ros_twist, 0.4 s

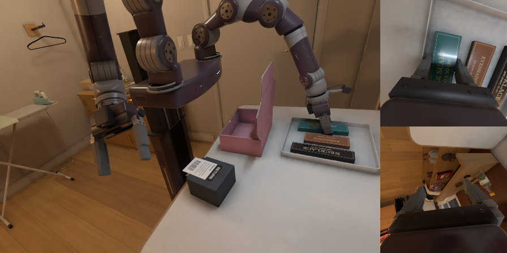R 164 -511 268, 48 -53 -70, 86 44 26, 94. L 575 126 24, 35 0 -94, 0 -100 0, 56. Base. Camera 479 -696 502, -50 72 -48, 86 47 -18

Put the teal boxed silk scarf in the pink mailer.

right_twist: {linear: {x: 0.000, y: 0.000, z: 0.000}, angular: {x: 0.00, y: 0.00, z: 0.00}}
right_gripper: {position: 0.094}
left_twist: {linear: {x: 0.000, y: 0.000, z: 0.028}, angular: {x: 0.00, y: 0.00, z: 0.00}}
left_gripper: {position: 0.046}
cmd_vel: {linear: {x: 0.000, y: 0.000}, angular: {z: 0.000}}
